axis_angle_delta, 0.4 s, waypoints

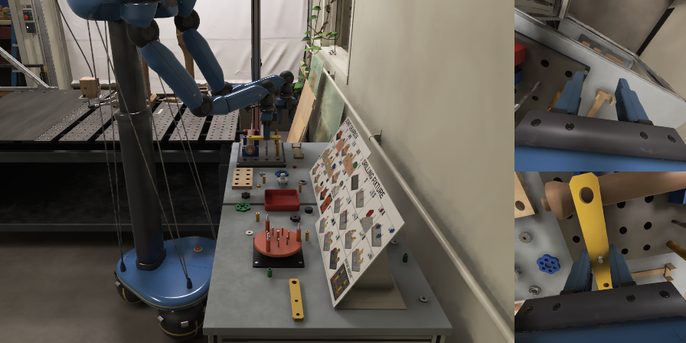R 459 151 127, -1 3 -100, -21 98 3, 28. L 504 421 117, 0 0 -100, 87 50 0, 48. Base. Camera 825 -1693 798, -20 89 -41, 98 22 0

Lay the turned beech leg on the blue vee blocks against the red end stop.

right position: 0.0 0.1 -1.6; rotation: -1.00 0.08 -0.04 0.6; gripper: 0.0
left position: 0.0 0.0 0.0
base: 0.0 0.0 0.0
